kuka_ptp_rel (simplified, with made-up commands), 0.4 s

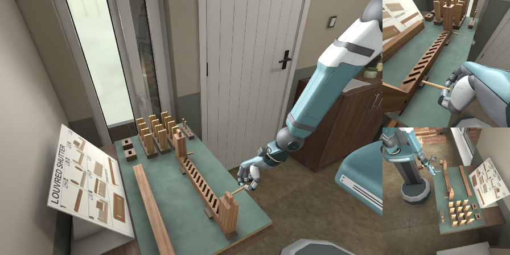R joints -59 31 132 -14 72, 272 417 79, -36 51 -78, 92 5 -39, 0, tips 18 35 106, 19 54 107, 7 45 63. Torso joints 653. Base. Camera -108 751 649, 79 -31 -53, -40 -92 -5

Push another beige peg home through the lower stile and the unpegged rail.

PTP_REL {A1 -6.17, A2 5.21, A3 1.50, A4 -4.45, A5 12.04}
